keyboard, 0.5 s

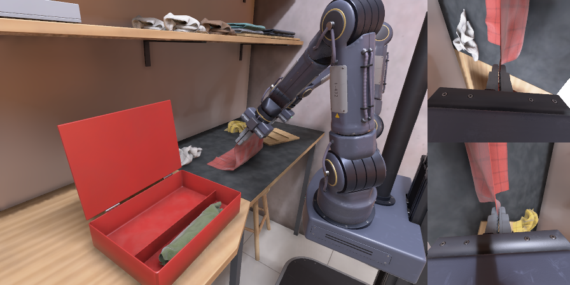R 247 331 1041, -47 82 32, -68 -57 46, 2. L 106 330 834, -55 81 20, 62 56 -55, 2. Base. Camera 471, 1 38 93, 100 -2 0

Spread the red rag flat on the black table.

R> d42 f39 s28 k3 l4 x1 L> d42 f39 s28 k3 q1 l4 z3
